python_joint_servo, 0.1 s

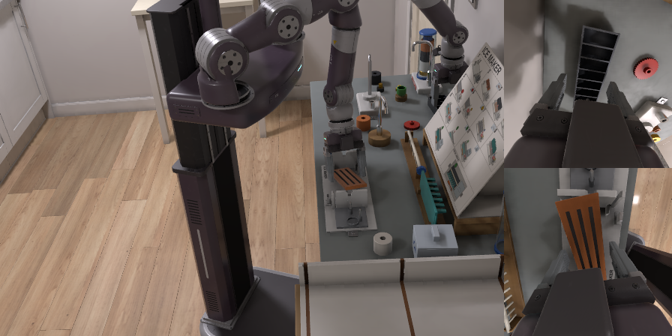R joints -46 73 -8 124 79 -18 26, 309 -32 51, 16 -28 -95, -84 -54 1, 78. L joints 28 76 6 60 0 38 -91, 510 430 60, -1 0 -100, -89 -45 1, 78. Torso joints 888. Base. Camera 694 -1330 993, -38 74 -55, 91 39 -11
right.servo_j([-0.799, 1.270, -0.146, 2.171, 1.373, -0.320, 0.454])
right.gripper.move(0.078)
left.servo_j([0.490, 1.328, 0.106, 1.045, -0.004, 0.668, -1.588])
left.gripper.move(0.078)
torso.move(0.888)
base.move(0.000, 0.000, 0.000)

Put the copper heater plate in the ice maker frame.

right.servo_j([-0.796, 1.278, -0.142, 2.163, 1.357, -0.322, 0.468])
